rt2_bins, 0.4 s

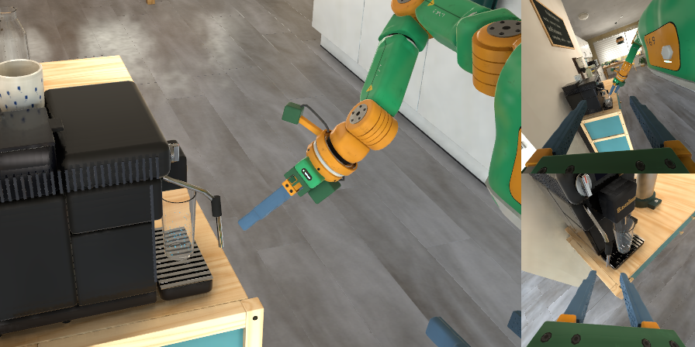R 302 -371 169, 57 -34 -75, -70 -67 -23, 44. L 273 99 351, 5 -100 -7, -98 -3 -22, 80. Camera 625 465 773, -31 -80 -51, -94 35 4

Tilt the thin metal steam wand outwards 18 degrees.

0 120 135 126 128 128 128 115 128 128 128 128 128 128 0
